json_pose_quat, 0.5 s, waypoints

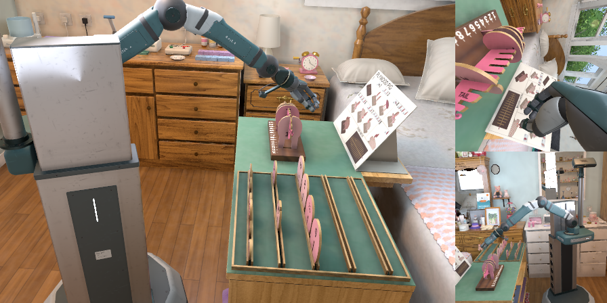R 5 -766 212, -55 -49 -68, 67 -75 0, 9, tips 15 35 124, 21 59 125, 4 59 126. Base. Camera -1067 -80 706, 83 -29 -49, -31 -95 3
{"arm": {"position": [0.005, -0.766, 0.212], "rotation": [0.142, 0.857, 0.328, -0.373], "gripper": 0.009, "thumb": [0.015, 0.035, 0.124], "index": [0.021, 0.059, 0.125], "middle": [0.004, 0.059, 0.126]}, "base": [0.000, 0.000, 0.000]}

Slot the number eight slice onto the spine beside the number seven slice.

{"arm": {"rotation": [0.142, 0.856, 0.328, -0.373], "gripper": 0.008}, "base": [0.148, -0.021, -0.294]}
